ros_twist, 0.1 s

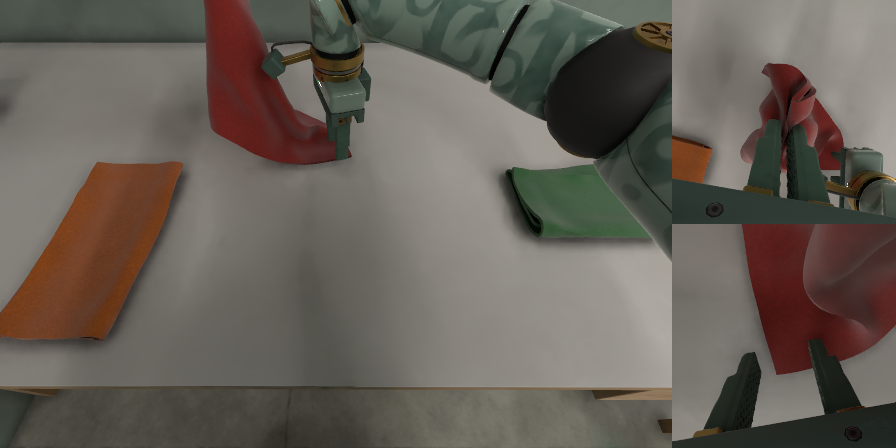R 643 -3 828, -1 0 -100, 96 26 -1, 40. L 694 150 1071, 39 4 -92, 9 -100 0, 7. Base. Head 0 54. Camera 234 0 1164, 58 0 -81, 0 -100 0

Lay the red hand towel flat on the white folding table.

right_twist: {linear: {x: -0.002, y: 0.003, z: -0.043}, angular: {x: 0.00, y: 0.00, z: 0.00}}
right_gripper: {position: 0.040}
left_twist: {linear: {x: 0.000, y: 0.000, z: 0.000}, angular: {x: 0.00, y: 0.00, z: 0.00}}
left_gripper: {position: 0.004}
cmd_vel: {linear: {x: 0.000, y: 0.000}, angular: {z: 0.00}}
head: {pan: 0.00, tilt: 0.00}
